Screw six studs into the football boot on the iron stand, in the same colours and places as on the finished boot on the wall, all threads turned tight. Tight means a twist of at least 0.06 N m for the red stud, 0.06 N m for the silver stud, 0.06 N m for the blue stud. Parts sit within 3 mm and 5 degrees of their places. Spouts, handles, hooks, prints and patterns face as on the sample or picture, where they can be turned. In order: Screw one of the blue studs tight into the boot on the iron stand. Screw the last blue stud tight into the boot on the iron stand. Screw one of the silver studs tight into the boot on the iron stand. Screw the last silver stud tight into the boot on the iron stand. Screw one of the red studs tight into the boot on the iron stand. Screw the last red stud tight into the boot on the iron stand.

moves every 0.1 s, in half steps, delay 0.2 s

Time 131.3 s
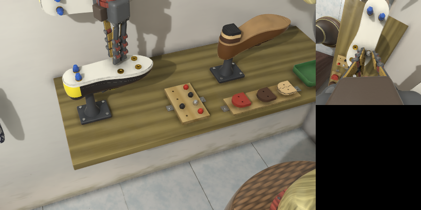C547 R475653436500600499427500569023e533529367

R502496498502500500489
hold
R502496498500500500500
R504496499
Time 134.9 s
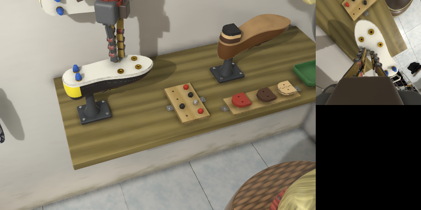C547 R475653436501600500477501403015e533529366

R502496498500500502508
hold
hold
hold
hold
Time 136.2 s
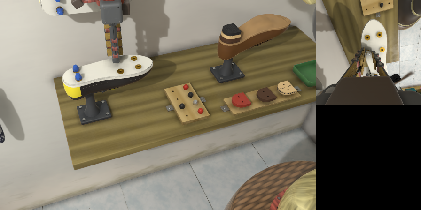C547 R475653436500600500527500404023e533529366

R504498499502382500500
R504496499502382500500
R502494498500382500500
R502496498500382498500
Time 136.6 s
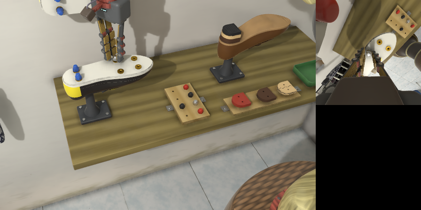C547 R475653436500600501594501465023e533529366

R502498500502382500500
R502498498502382500500
R504496499500382500500
R504496499500382498500
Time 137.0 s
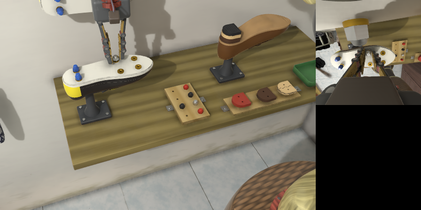C547 R475653436500600500593500536023e533529366

R502496500500382500500
R502496498502382500500
R502496498502382500500
R502496498502382500500
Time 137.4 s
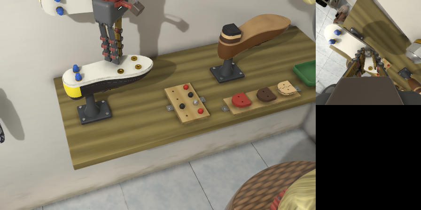C547 R475653436500600499526501597023e533529367

R502496498500384500500
R504496499500400500500
R504496499500424500500
R502496498500456500500
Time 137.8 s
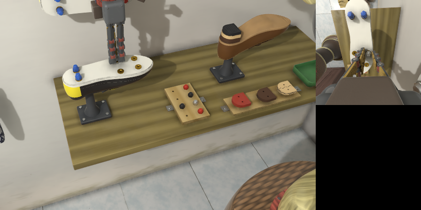C547 R475653436500600500456500590023e533529367

R502496498
hold
hold
R504496499500500500489
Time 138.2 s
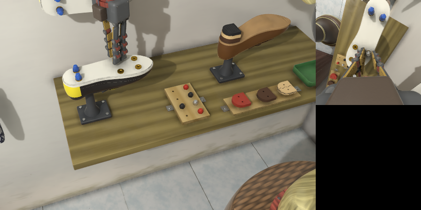C547 R475653436500600499426501568023e533530367

hold
hold
hold
hold
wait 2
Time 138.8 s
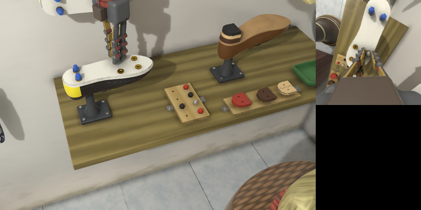C547 R475653436500600499426501568017e533529367

hold
R502496498500512500496
R502496498500534500500
R502496498500564500500
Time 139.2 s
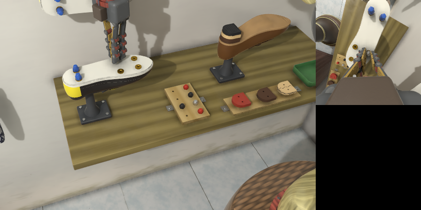C547 R475653436500600499427501568015e533529367

R502496498500592500500
R502498498500610502500
R502498498500616502500
R502498498500618502500
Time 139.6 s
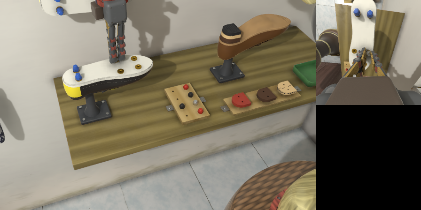C547 R475653436500600500469500595015e533529367

R502498498498618500500
R502496498498618500500
R502498498498618502500
R502498498500618502500
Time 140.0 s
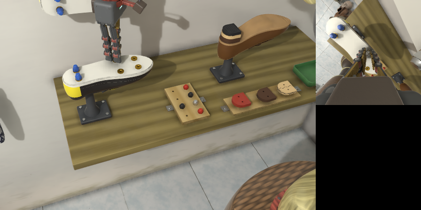C547 R475653436500600500540500592015e533529366

R502496498500618502500
R502496498500618500500
R502496498500618502500
R502496498500618502500
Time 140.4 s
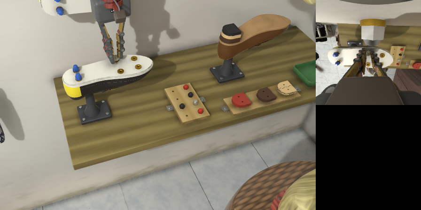C547 R475653436500600500598500522015e533529366

R502498498500620502500
R502498498498618502500
R502496498498618502500
R502496498500618500500
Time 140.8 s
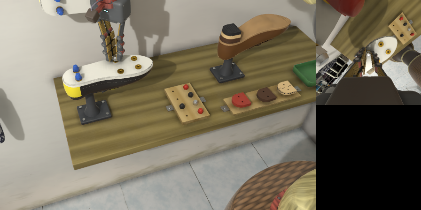C547 R475653436500600501582500442015e533529366

R502498498500618500500
R502498498500602500500
R502496498500566502500
R502496498500534502500
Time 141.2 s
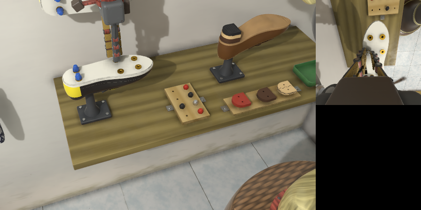C547 R475653436501600501523500403015e532529366

R502496498500522502500
R502496498500520500500
R502496498500520500500
R502496498500518500500
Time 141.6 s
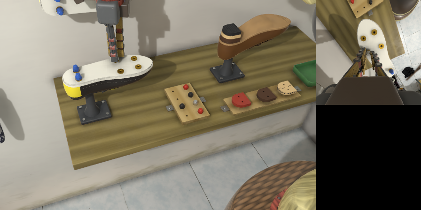C547 R475653436501600500486500401015e533529366

hold
hold
hold
R502496498500500502510
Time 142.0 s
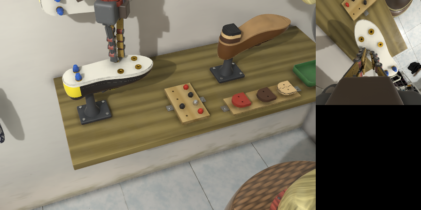C547 R475653436501600500477501403015e532529366

R502496498500500502508
hold
hold
hold
hold
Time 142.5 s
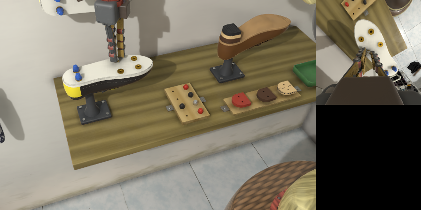C547 R475653436500600500477500403022e533529366

R502498498500488500500
R502498498500466500500
R502496498500436500500
R504496499500408500500
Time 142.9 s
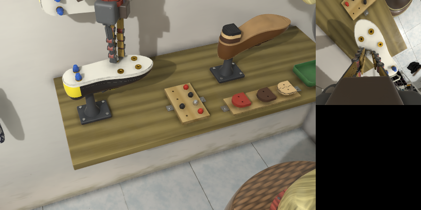C547 R475653436500600500482500402023e533529366

R504496499502390500500
R504496499502384500500
R502496498502382500500
R502496498500382500500
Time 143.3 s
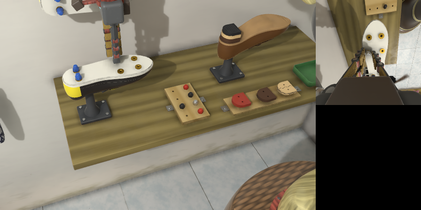C547 R475653436500600501546500411023e533529366

R502498500500382498500
R502496500500382498500
R502496498500382500500
R502496498500382500500
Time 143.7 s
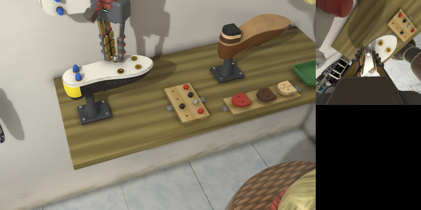C547 R475653436500600500594500465023e533529366

R504496499502382500500
R504496499502382500500
R502496498500382500500
R502498498500382500500
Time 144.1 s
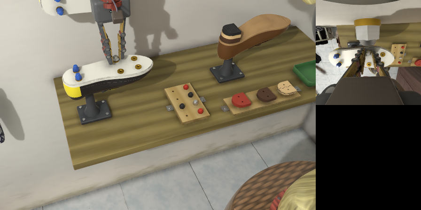C547 R475653436500600500589500546023e533529366

R502498500500382500500
R504496501502382500500
R504494499502380500500
R502496498500380500500
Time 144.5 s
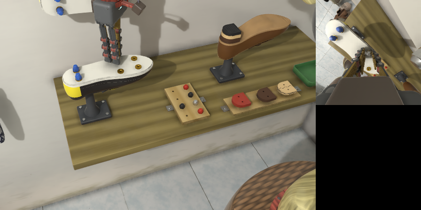C547 R475653436500600500526501597023e533529367

R502496498500392500500
R502498498500414500500
R504496499502440500500
R502496498502470500500
